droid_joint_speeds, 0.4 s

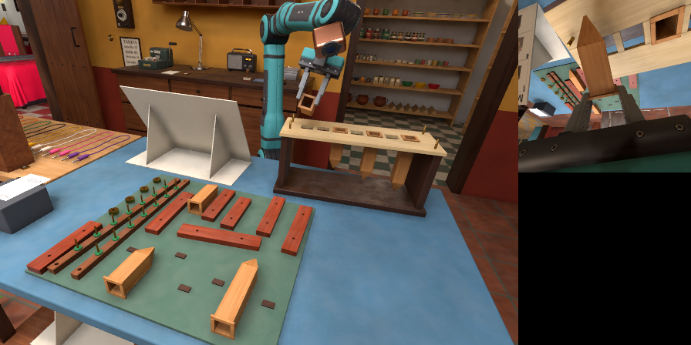R joints -17 -14 103 -22 78 38, 561 65 1072, 30 -29 -91, 36 92 -17, 41. Base. Camera 1351 -55 1248, -88 -1 -47, -3 100 4

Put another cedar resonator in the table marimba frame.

[-0.20, -0.20, 0.25, -0.61, -0.40, 0.50, 0.68, 0.000, 0.000, 0.000]
